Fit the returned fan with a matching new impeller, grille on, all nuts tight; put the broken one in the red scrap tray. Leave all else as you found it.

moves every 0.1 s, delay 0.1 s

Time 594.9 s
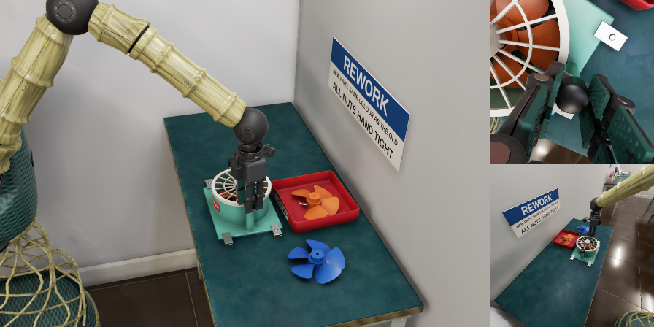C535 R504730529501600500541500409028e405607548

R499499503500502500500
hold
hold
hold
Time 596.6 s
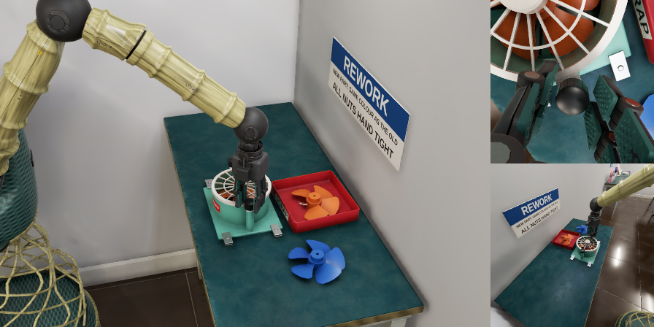C535 R504730530500600499595499468039e405605529

R500500500501444500500e502506450
R500499501500444500500
R499499500500445500500e503511453
R499500500500444500500
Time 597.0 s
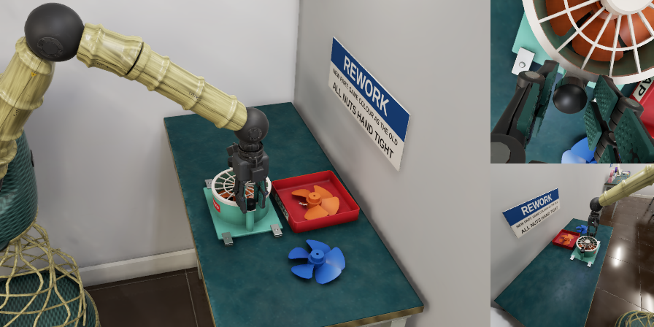C535 R504730529500600500587500549039e406607509

R499500499500444501500e505517453
R500500500500444501500
R500500500500445500500
R500500500500445500500e506522461
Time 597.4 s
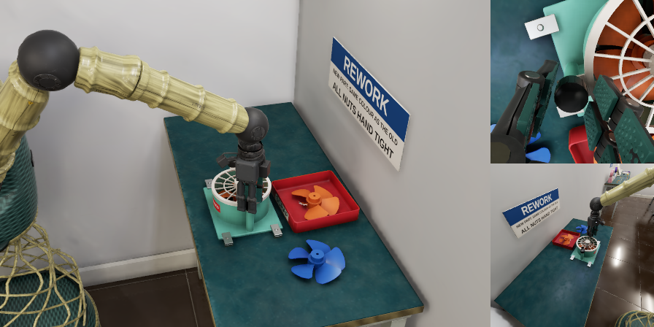C535 R504730529500600500522500598039e408614489

R499499501500444500500
R500500500500443501500
R500501500500444501500e507526468
R500500501500444501500
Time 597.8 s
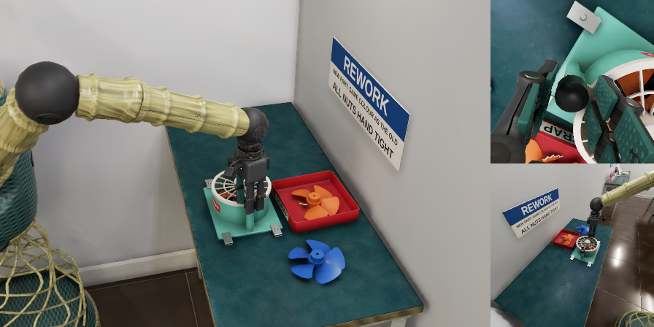C535 R504730529500600500442501582039e410623474

R499500500500444500500
R499500500500444500500e505525475
R499500501500444500500
R500501500500443501500
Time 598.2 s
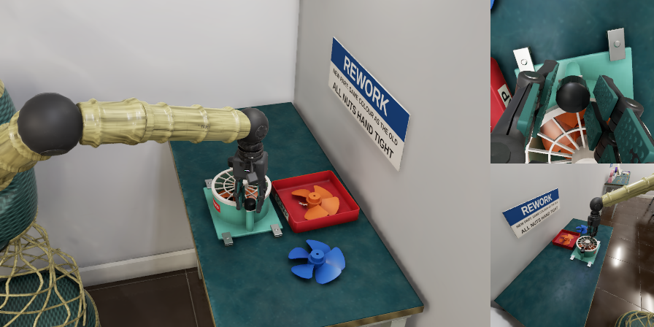C535 R504730529500600499401501512039e413634462

R500500500500445501500e505522484
R499500501500446501500
R499500500501447500500
R500500501501447500500e504519488
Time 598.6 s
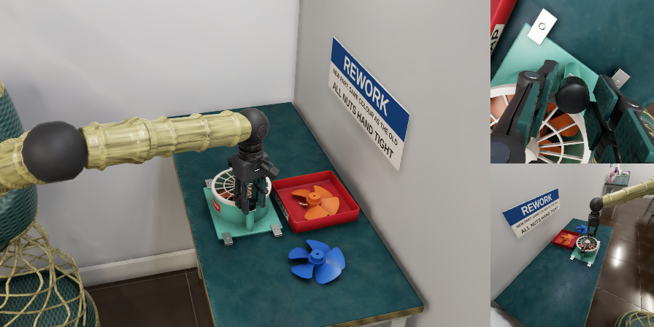C535 R504730529500600499424500435039e415643455

R499499501500450500500
R500499500500458500500
R499500500500471500500e503510495
R499500501500486500500
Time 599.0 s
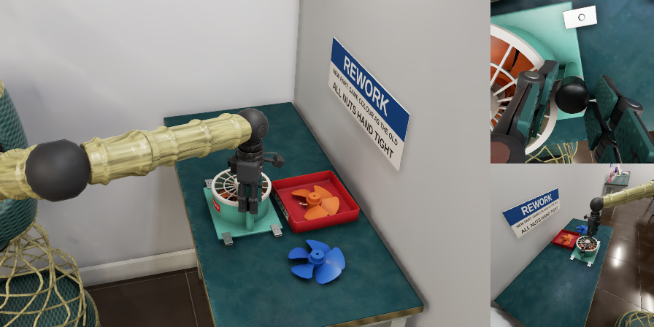C535 R504730529500600500486500401039e416650451

hold
R500499501
R500499500500501500484
hold
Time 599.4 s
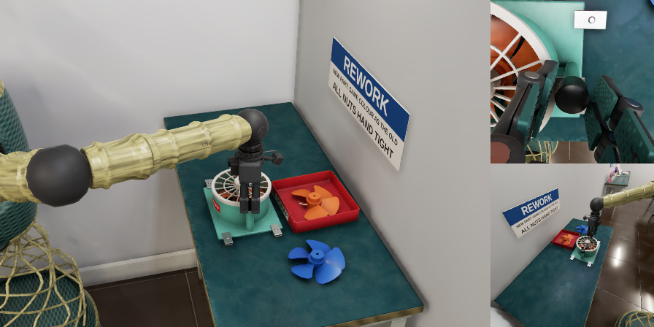C535 R504730529500600500498500400039e416651450

hold
hold
R500500500499506500500
R500500500500519500493
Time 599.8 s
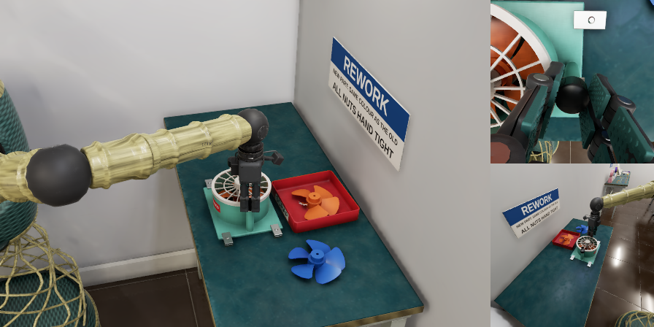C535 R504730529500600500497500400028e416651450

R500500501500533500504
R500500500499544500500e498488508
R500500500500550500500
R500500501500553500500
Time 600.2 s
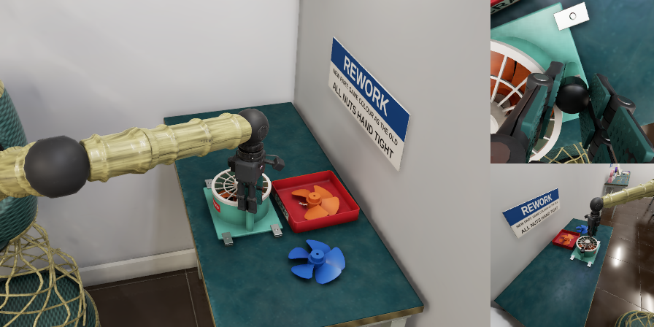C535 R504730529500600500455500411028e416647452

R500499501499555500500e496480514
R500499501499555500500
R500499501499556500500
R500499501499556500500e495478519
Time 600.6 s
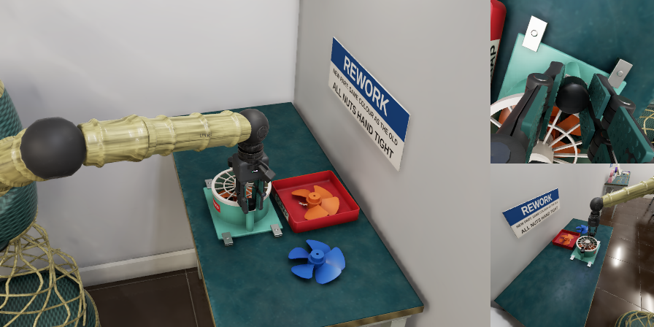C535 R504730529500600500404500471028e414639458

R500499501499557500500
R500499501499556500500
R500499501499556500500e495475526
R500499501499557500500
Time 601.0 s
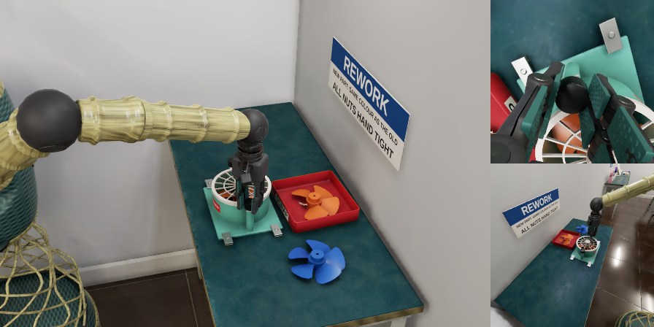C535 R504730529500600500414500551028e411630467

R500499501499557500500
R500499502499557500500e494476535
R500500501500500500500
hold
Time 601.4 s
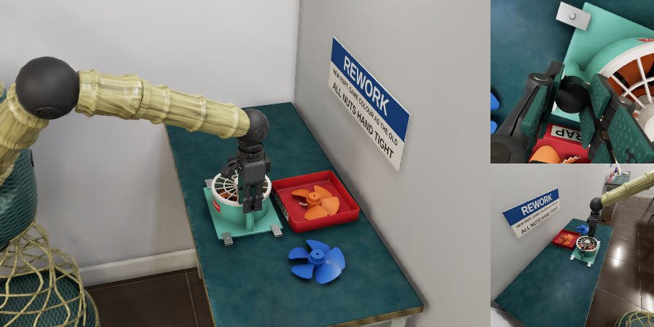C535 R504730529500600500479500598029e409620479

hold
hold
hold
R500500501500499500500
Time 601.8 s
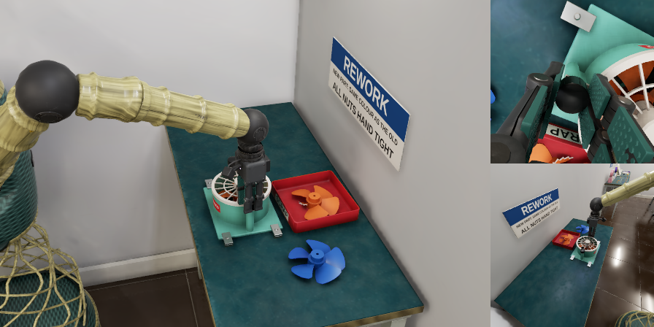C535 R504730529500600500461500592028e410622476

R500500501500507500500
R500500501500517500500
R500500501500522500500
R500499501500522500500
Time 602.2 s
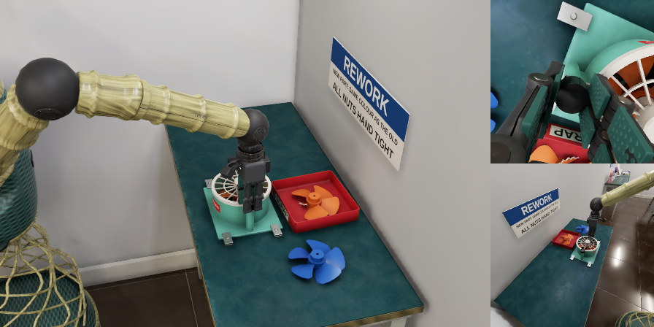C535 R504730529500600500471500596028e409620478

R500499501500515500500
hold
hold
R500499501500503500532
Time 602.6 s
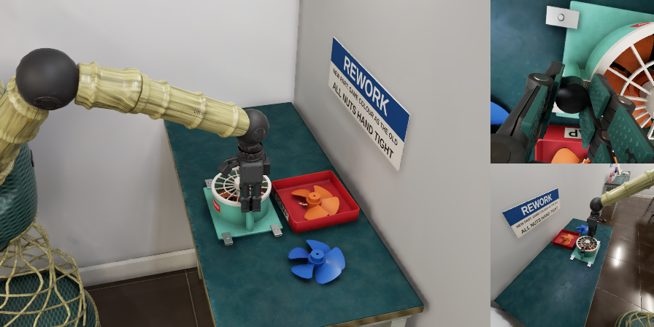C535 R504730529500600501489499599028e409618482

hold
hold
hold
R499498500
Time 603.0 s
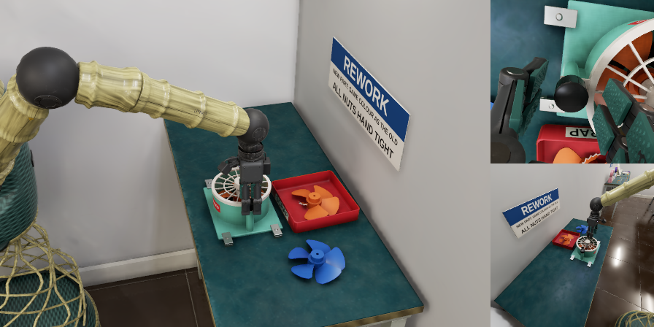C535 R504730529500600501491499600060e409618482

R499489500499500500500
R499477500
R497462501e487489498
R494452501e482486496
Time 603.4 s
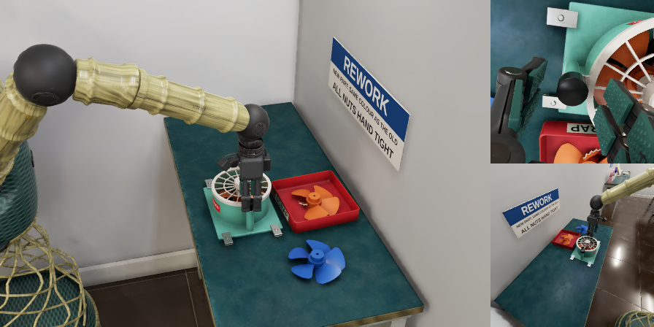C535 R504725529500600500492500600060e407616483

R489448501e477484496
R484451501e475484496
R484461501e478487496
R488473500e485491497
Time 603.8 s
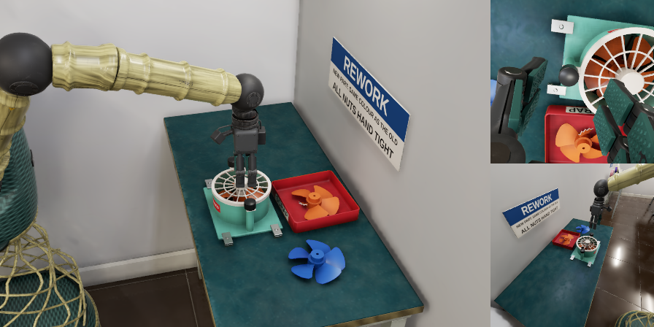C535 R500705529500600500492500600060e397609481

R494487500e493496499
Re498499500
hold
hold
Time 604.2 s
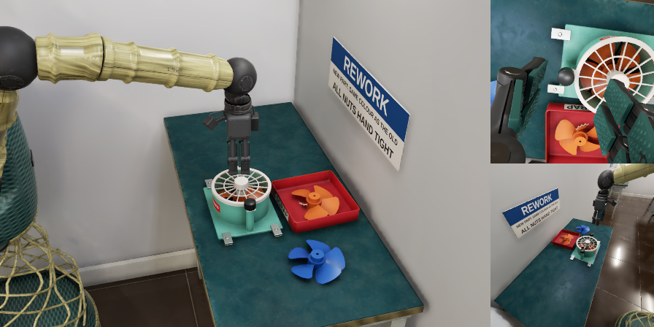C535 R497698529500600500492500600060e393607480

hold
hold
hold
hold
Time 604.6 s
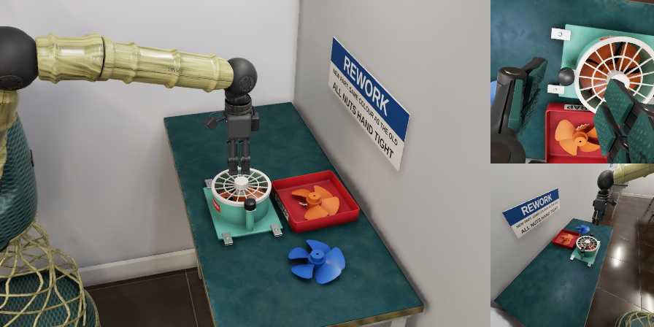C535 R497698529500600500492500600060e393607480

hold
hold
hold
hold
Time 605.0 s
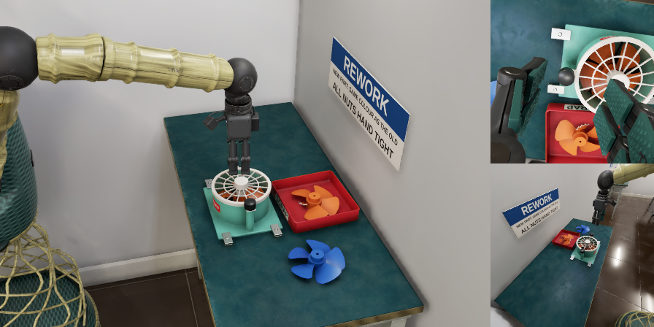C535 R497698529500600500492500600060e393607480

done
